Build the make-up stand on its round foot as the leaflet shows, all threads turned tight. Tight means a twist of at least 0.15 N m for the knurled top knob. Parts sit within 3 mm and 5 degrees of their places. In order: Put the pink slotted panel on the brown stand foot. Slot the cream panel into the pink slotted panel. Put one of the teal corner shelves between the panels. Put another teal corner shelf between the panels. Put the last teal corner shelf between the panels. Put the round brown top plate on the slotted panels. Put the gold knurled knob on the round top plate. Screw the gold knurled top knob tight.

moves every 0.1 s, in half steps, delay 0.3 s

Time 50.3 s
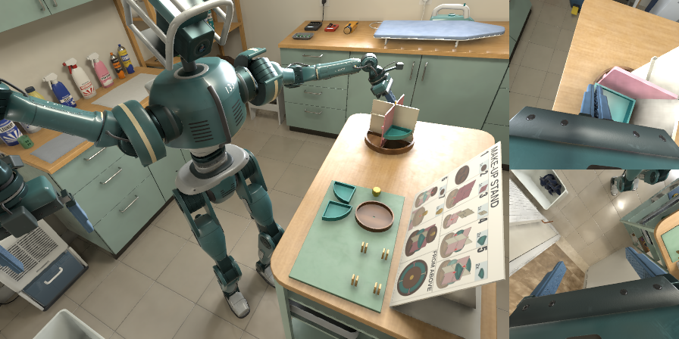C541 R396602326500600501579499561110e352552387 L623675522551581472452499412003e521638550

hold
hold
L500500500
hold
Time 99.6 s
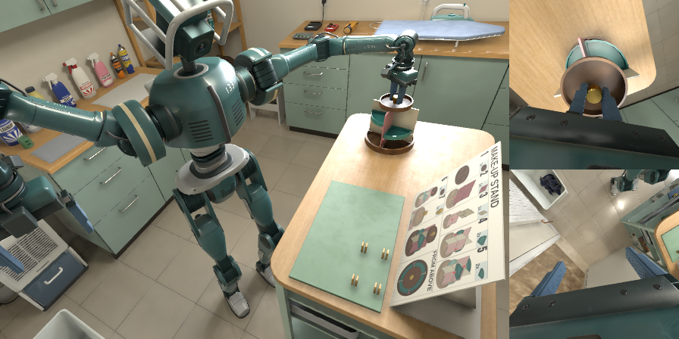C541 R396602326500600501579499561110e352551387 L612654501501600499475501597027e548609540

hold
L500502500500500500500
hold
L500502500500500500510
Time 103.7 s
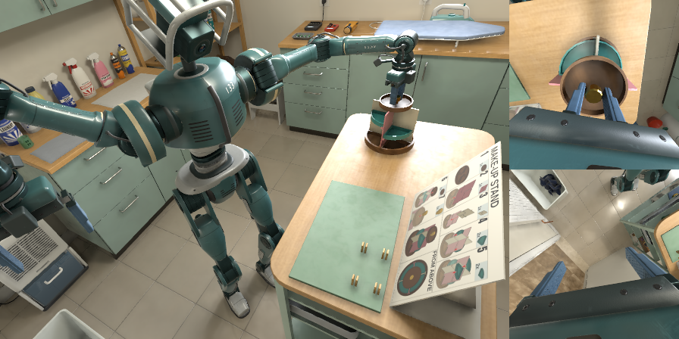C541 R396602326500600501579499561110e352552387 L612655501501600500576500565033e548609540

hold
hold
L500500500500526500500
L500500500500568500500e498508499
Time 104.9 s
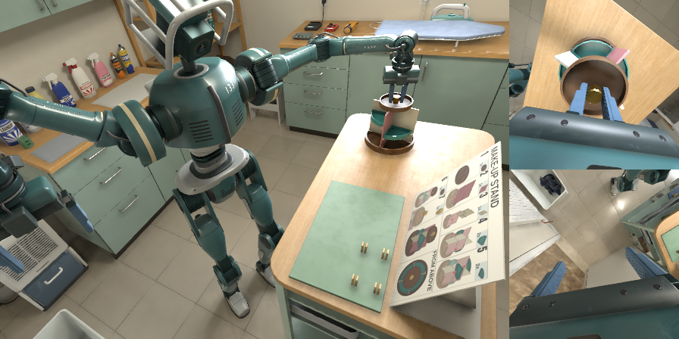C541 R396602326500600501579499561110e352552387 L612655501501600499594499466027e548609540

L500500500502608501500
L500500500502606501500
L500500500502606501500e499506497
L499500502500608500500
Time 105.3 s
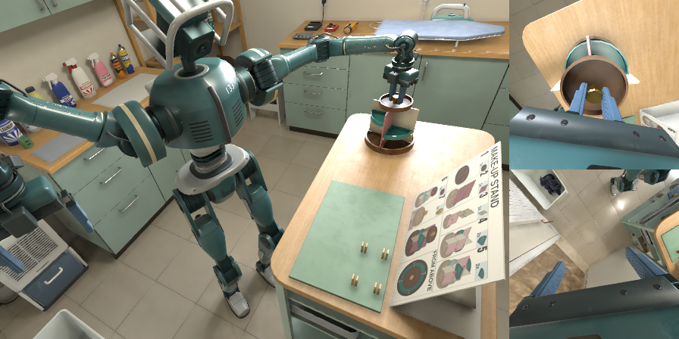C541 R396602326500600501579499561110e352552387 L612655501501600499539499408027e548609540

L499500502500608500500
L500500500500608500500
L500500500501606498500
L500500500501606498500
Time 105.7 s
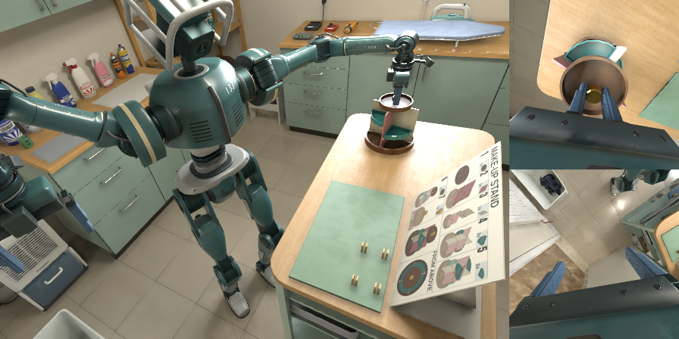C541 R396602326500600501579499561110e352552387 L612655501500600499459499409027e548610539

L500500500500608500500e498504499
L500500500500608500500
L500500500500608500500
L500500500501608498500
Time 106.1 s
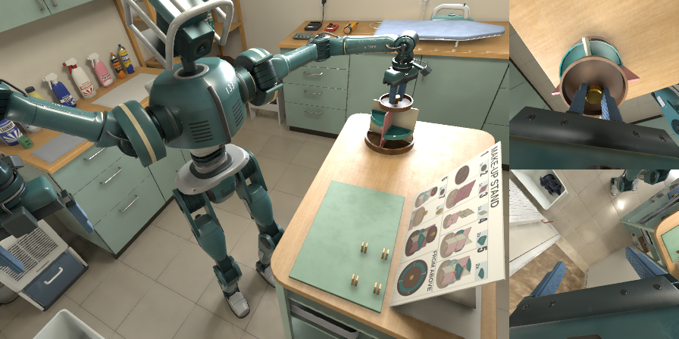C541 R396602326500600501579499561110e352552387 L612655501500600499405500468027e548609540

L500500500500606500500e497502501
L502500501500606500500
L500500500500608500500
L500500500500608500500
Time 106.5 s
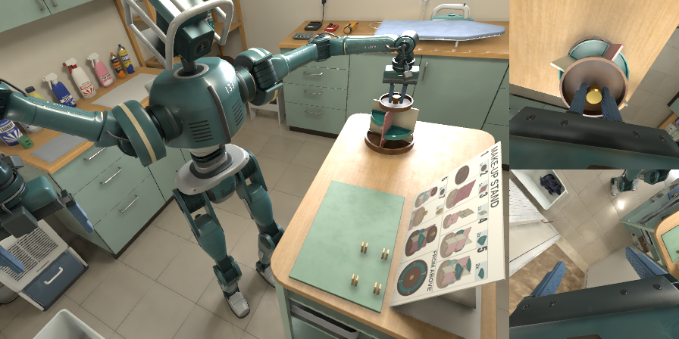C541 R396602326500600501579499561110e352552387 L612655501500600500412500548027e548609540

L500500500498606499500e497506501
L500500500498606499500
L500500500500584500500
L500500500500540500500
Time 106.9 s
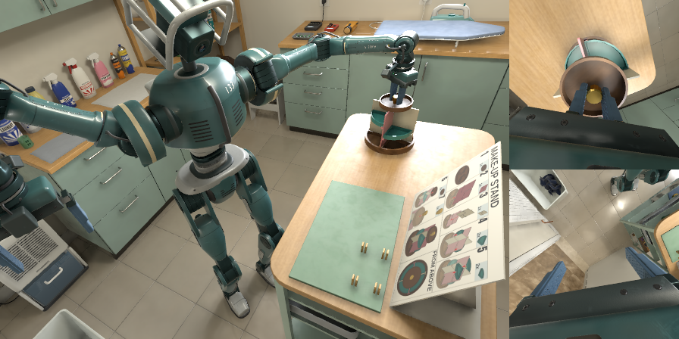C541 R396602326500600501579499561110e352552387 L612655501500600500476500597027e548608540

hold
hold
L500500500498500499510
L498500499500500500505
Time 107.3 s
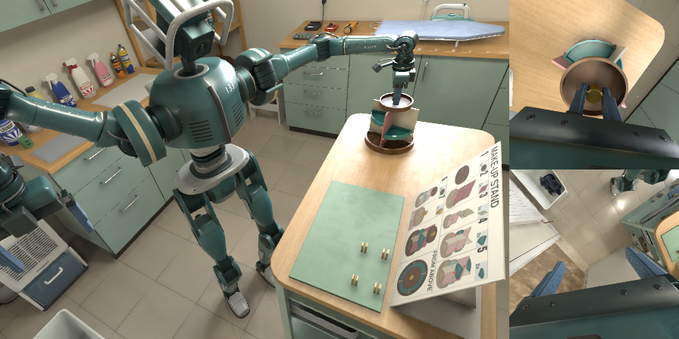C541 R396602326500600501579499561110e352552387 L612655501501600500533500594027e548609540

hold
hold
L502500501498492499500
L502500501498454499500
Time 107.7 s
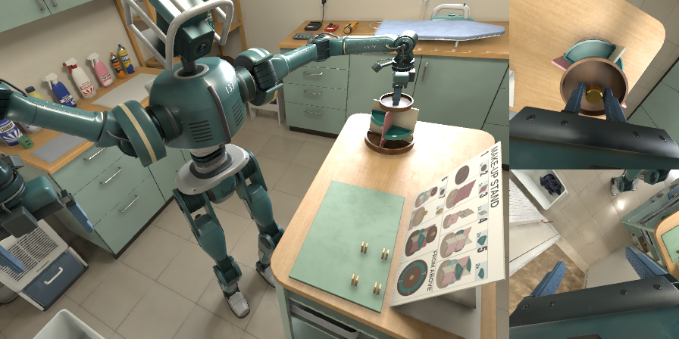C541 R396602326500600501579499561110e352552387 L612655501501600499533500594033e548609540

L500500500500414500500
L500500500500396500500e501502498
L500500500500392500500
L500500500500392500500
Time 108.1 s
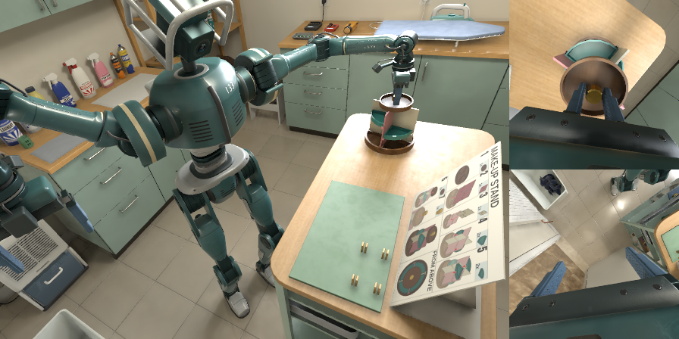C541 R396602326500600501579499561110e352552387 L612655501501600499519501598032e548609540

L500502500500394500500e501502498
L500500500498394499500
L500500500498392499500
L498500499500392500500
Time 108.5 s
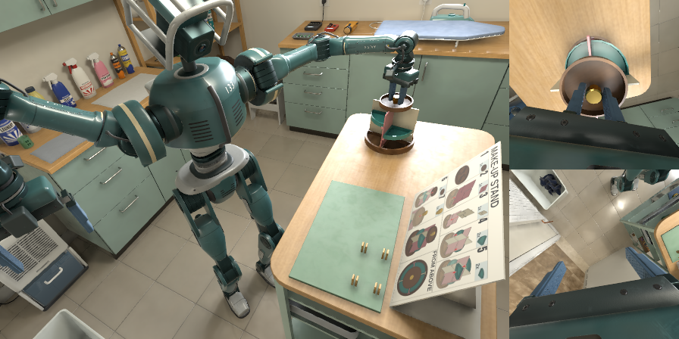C541 R396602326500600501579499561110e352552387 L612655501501600500441500581032e548609540

L500500500500394500500e502506496
L500500500500394500500
L500500500500392500500
L500500500500392500500
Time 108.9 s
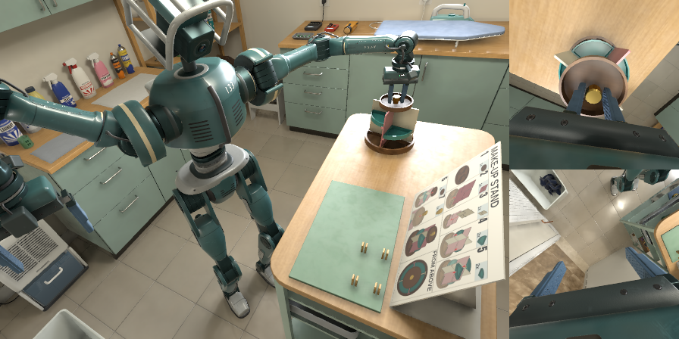C541 R396602326500600501579499561110e352552387 L612655501501600500401501512032e548609540

L500500500498394499500
L500500500498394499500e501508498
L500500500500394500500
L500500500500392500500
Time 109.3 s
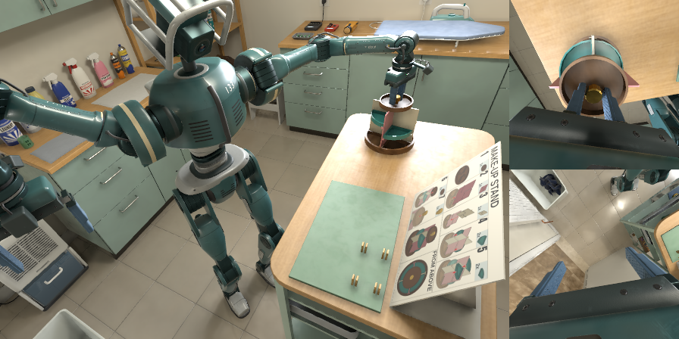C541 R396602326500600501579499561110e352552387 L612655501500600500424500435032e548609539

L500500500500392500500
L500500500500394500500
L500500500500394500500
L500500500500392500500e501504498
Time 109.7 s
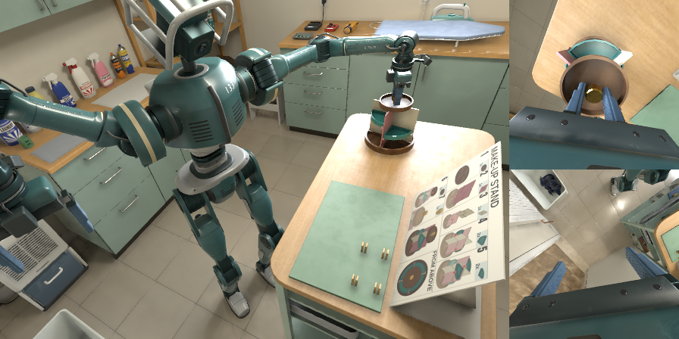C541 R396602326500600501579499561110e352552387 L612655501500600499495499400032e548610539

L501500498500392500500
L500500500500394500500
L500500500500394500500
L500500500500392500500e498506499
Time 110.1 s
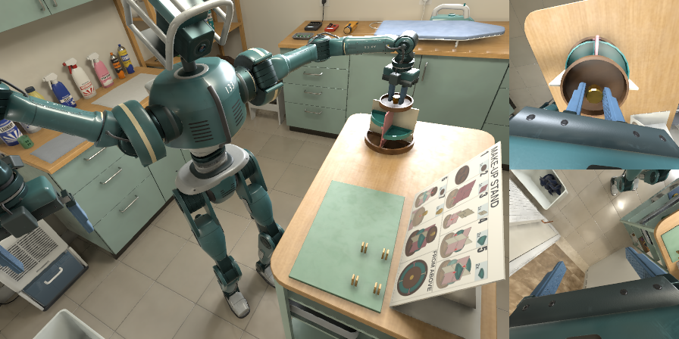C541 R396602326500600501579499561110e352552387 L612655501500600499570499428032e548609540

L500500500498392499500
L500500500498394499500
L500500500500400500500
L500500500500438500500
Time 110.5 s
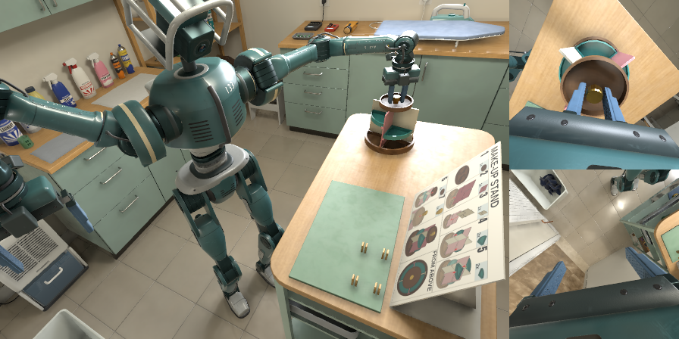C541 R396602326500600501579499561110e352552387 L612655501500600499600500503032e548610539

hold
hold
L500500500500500500469
hold
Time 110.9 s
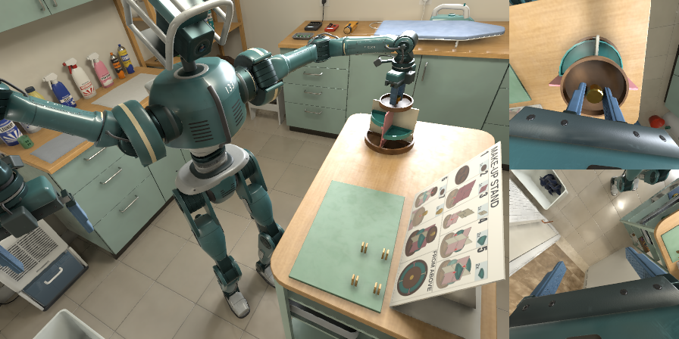C541 R396602326500600501579499561110e352552387 L612655501501600499576500565032e548610540

hold
hold
L500500500500508500500
L500500500500546500500
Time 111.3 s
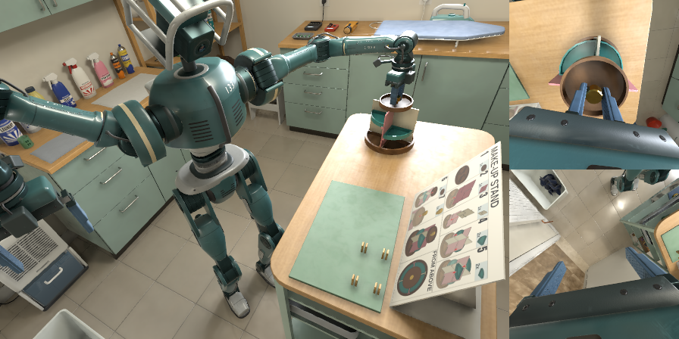C541 R396602326500600501579499561110e352552387 L612655501501600499576500565027e548610540

L500500500500586500500e501504498
L500500500502604501500
L500500500502606501500
L500500500500606500500
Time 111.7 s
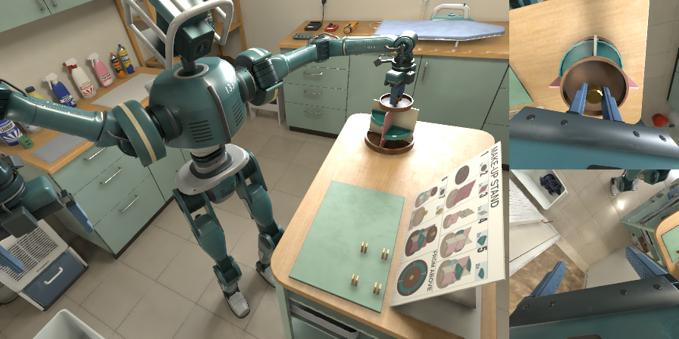C541 R396602326500600501579499561110e352552387 L612655501501600499585500553026e548609540

L500500500500608500500
L500500500500608500500e501504498
L500500500500608500500
L500500500500606500500
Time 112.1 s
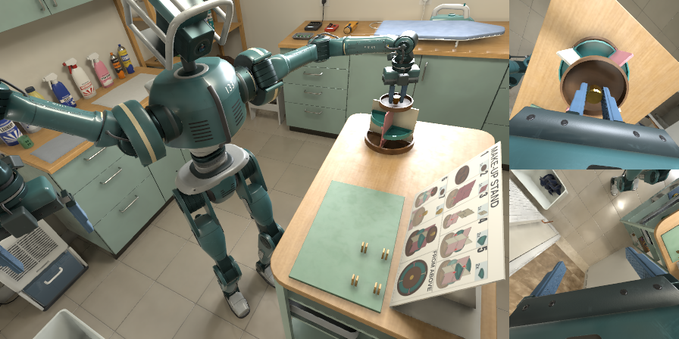C541 R396602326500600501579499561110e352551387 L612655501501600499597499476026e548609540

L498500499500606500500
L498500499501608498500
L500500500500608500500e498506499
L500500500500606500500
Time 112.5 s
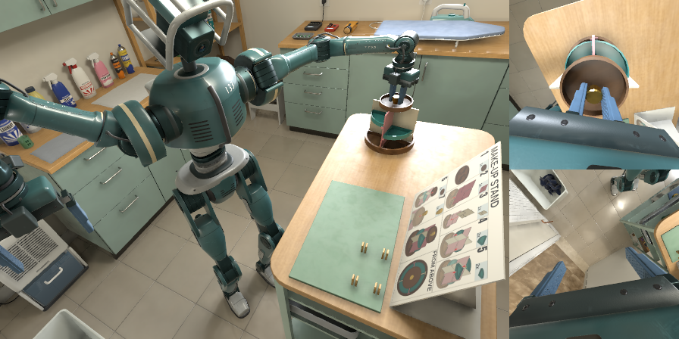C541 R396602326500600501579499561110e352552387 L612655501500600499548499412026e548609539

L500500500500608500500
L499500502500608500500
L500500500500606500500
L500500500500606500500e497502501
